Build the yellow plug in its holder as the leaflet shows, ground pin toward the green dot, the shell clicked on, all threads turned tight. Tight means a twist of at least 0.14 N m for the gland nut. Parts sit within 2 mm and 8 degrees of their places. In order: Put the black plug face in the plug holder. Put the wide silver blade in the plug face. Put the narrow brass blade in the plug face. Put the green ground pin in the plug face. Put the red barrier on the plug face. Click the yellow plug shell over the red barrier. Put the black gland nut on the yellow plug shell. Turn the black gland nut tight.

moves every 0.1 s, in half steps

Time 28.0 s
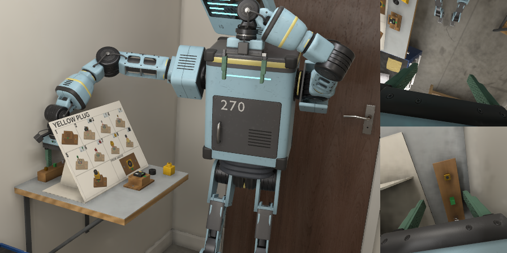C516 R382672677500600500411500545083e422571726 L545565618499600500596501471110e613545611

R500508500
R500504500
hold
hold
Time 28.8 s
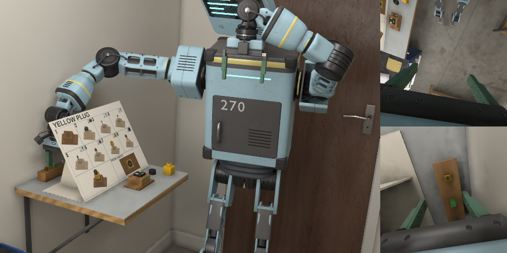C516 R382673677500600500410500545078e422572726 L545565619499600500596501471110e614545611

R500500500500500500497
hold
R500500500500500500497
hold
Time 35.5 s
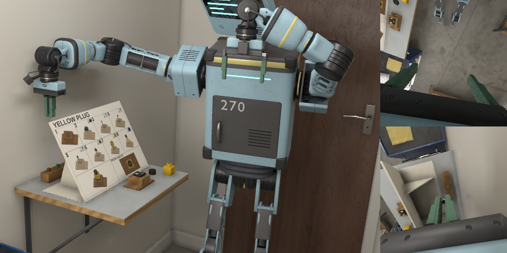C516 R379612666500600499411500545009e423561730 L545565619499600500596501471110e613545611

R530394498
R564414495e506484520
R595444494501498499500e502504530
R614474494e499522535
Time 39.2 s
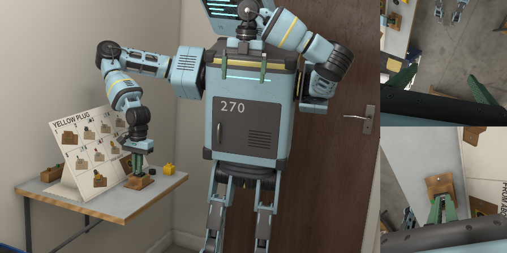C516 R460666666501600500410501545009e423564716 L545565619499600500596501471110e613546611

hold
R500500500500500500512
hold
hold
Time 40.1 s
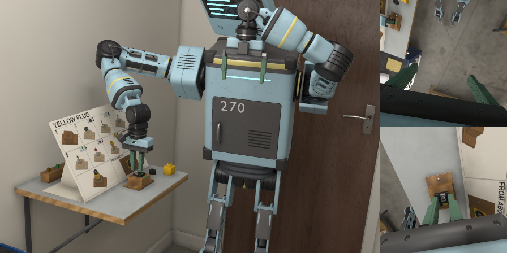C516 R459662665501600500410501545021e423563719 L545565618499600500596501471110e613546611

R483414500e500504566
R469400498501500499500e500518572
R456392496e500528569
R452390498
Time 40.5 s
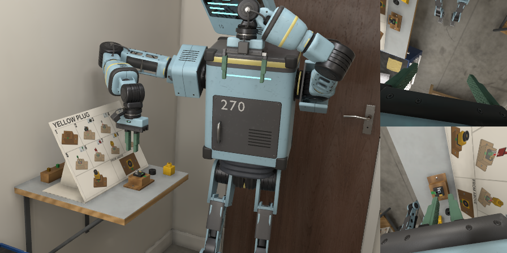C516 R453641665501600500411501545021e423567734 L545565619499600500596501471110e614545612

R448388496
R442388497
R438390498
R428398500
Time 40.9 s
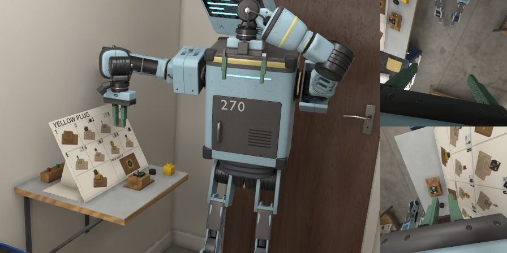C516 R442620664501600500411501545021e423569739 L545565618499600500596501471110e614545611

R415410501
R401426501500500500500
R390442502
R383462503
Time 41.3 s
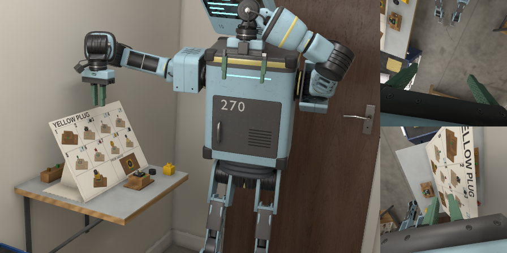C516 R420601664502600500411502545021e424564739 L545565619499600500596501471110e614545611

R377478506e503472483
R374492506e501472473
R374504506500502503500
R383528506
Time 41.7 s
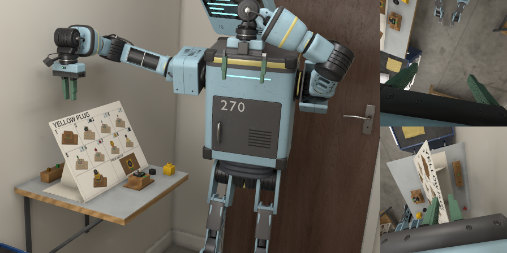C516 R397598665502600500411502545021e425558735 L545565618499600500596501471110e613545611

R400560506
R435592504
R469614500
R487626502500500503500
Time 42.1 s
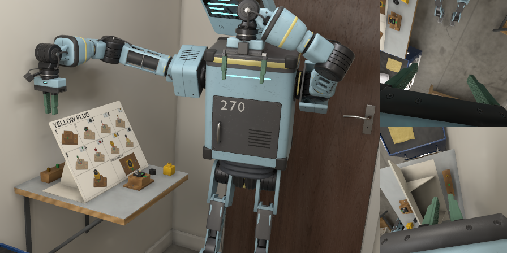C516 R379616666501600500411501545021e424560729 L544565618499600500596501471110e613545611

R494628500
R493628502
R493624502
R492616503e495530473
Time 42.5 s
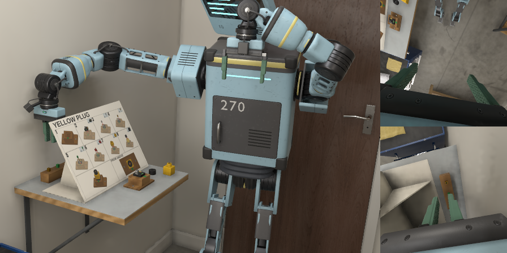C516 R378640666501600500411501545021e422566726 L545565619499600500596501471110e613545611

R490604504e497528469
R490580504499500501500e498524473
R493554502
R497526500
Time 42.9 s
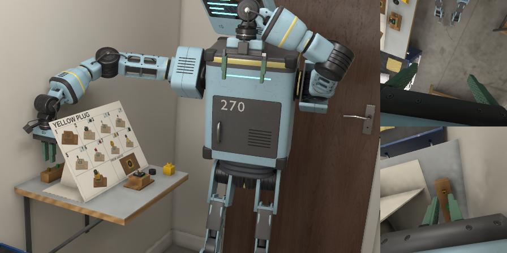C516 R376661667501600500411500545021e422571720 L544565619499600500596501471110e614545612

hold
R500500500
hold
R499502501
R499510501
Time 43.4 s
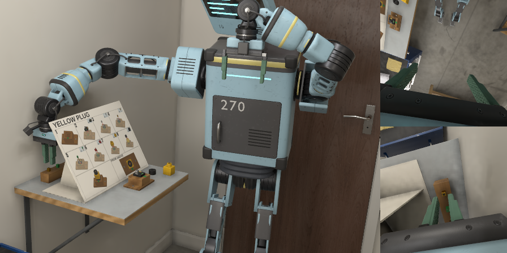C516 R376662667500600500411500545021e422572719 L545565619499600500596501471110e614545612

R499518501
R499526499
R499528499e503502480
R500522500
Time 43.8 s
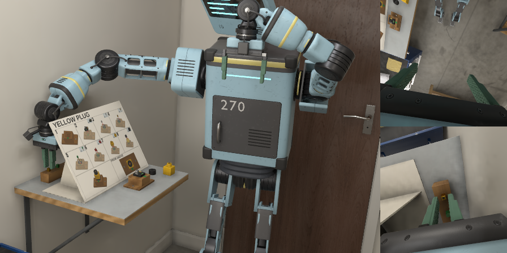C516 R376667667501600500411501545021e422573716 L545565618499600500596501471110e614545611

R500514500
hold
hold
hold
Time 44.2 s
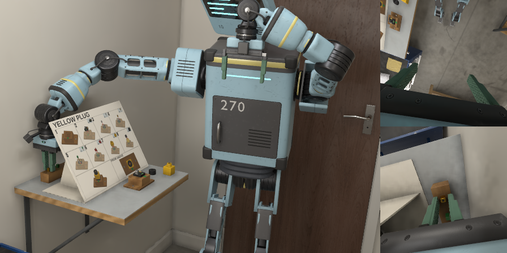C516 R376669668500600500411500545021e422573715 L545565619499600500596501471110e613545611

R500500500500498500479
hold
hold
hold
R500498500
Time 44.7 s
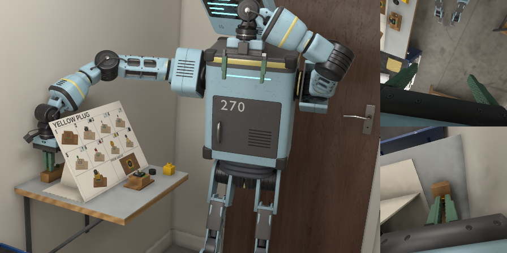C516 R376669668500600500410500544009e422573715 L545565619499600500596501471110e613545611

R500488500
R500474500
R500458500
R501442501
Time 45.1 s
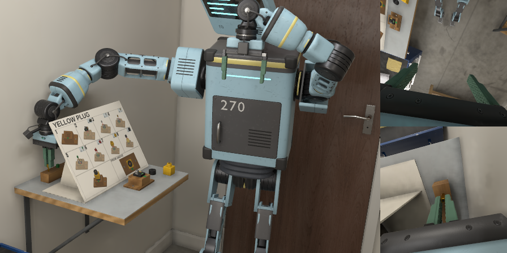C516 R376665667500600500410500544009e422571718 L545565618499600500596501471110e613545611

R507424498
R511410497
R513394496
R510384496
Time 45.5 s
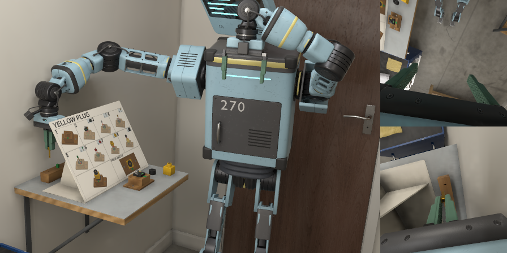C516 R377647667500600499410500544009e422565725 L545565619499600500596501471110e613545611

R508380497
R507380498e507470515
R504378499
R508380500
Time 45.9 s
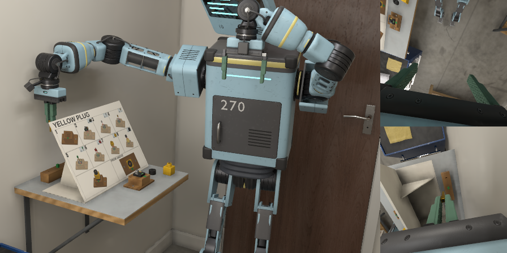C516 R379621666500600499410500544009e424558729 L545565619499600500596501471110e614545611

R534392494
R562410488
R590442485
R610474481e503500528
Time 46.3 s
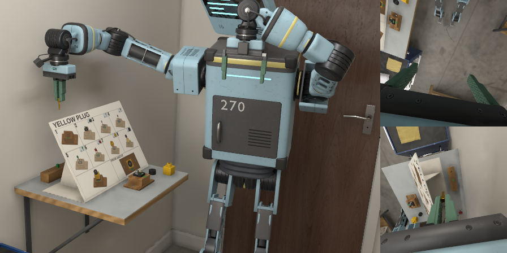C516 R388600664499600500410499544009e427551733 L545565618499600500596501471110e613545611

R620494480501500496500e500508523
R620504480
R619516484
R617532491
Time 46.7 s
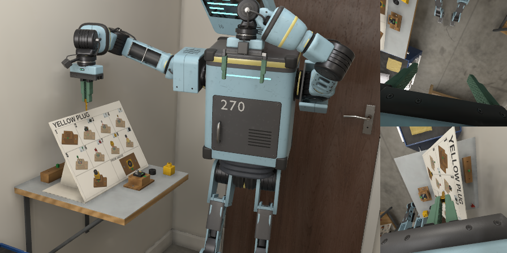C516 R413598661500600500410500544009e427551737 L544565619499600500596501471110e614545612

R612550497
R603566503
R592582511
R582592516
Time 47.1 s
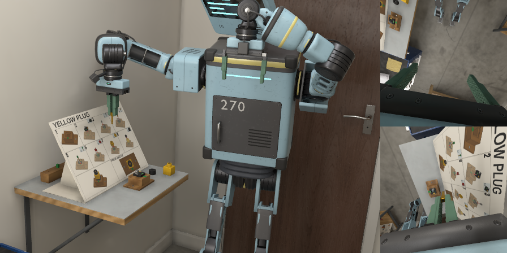C516 R439612661500600500410500544009e426555738 L545565618499600500596501471110e614545612

R574598519e489538500
R567600523500502500500e490534493
R564602526
R561600523
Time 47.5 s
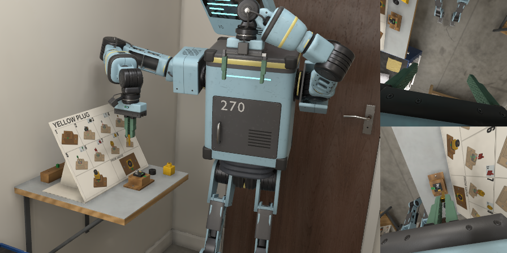C516 R452631666501600500411500545009e424561736 L545565618500600500596501471110e613546611

R548596519
R533588512
R517570505
R504550501
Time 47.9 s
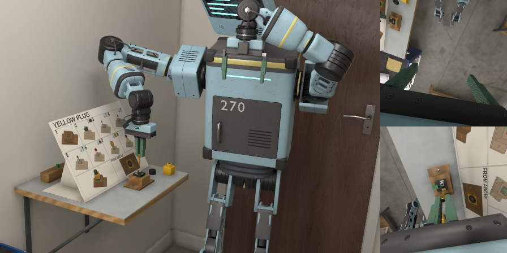C516 R462652670501600501411501545009e423560726 L545565618499600500596501471110e613545611

R500526500
hold
R500500500
hold
